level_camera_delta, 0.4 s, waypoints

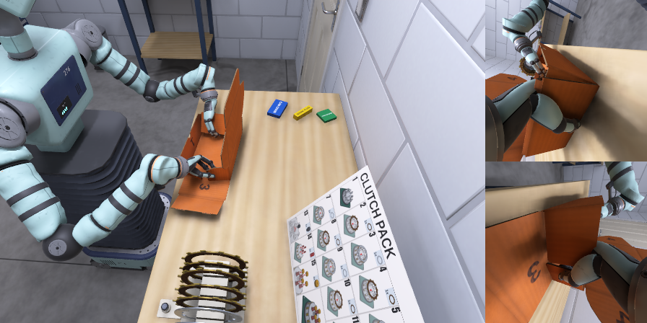R -109 710 533, 71 69 -11, 16 0 99, 0, tips 8 34 103, 18 43 105, 4 45 106. L -104 727 761, 42 90 -13, 19 5 98, 41, tips 12 -16 104, 17 -72 104, 3 -68 106. Base. Camera 745, -1 77 64, 100 1 0

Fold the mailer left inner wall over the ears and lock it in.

R503505499499500501500t510532481i498482490m500486493 L505501503504498498485t502493499i501513500m500507499 B500500500
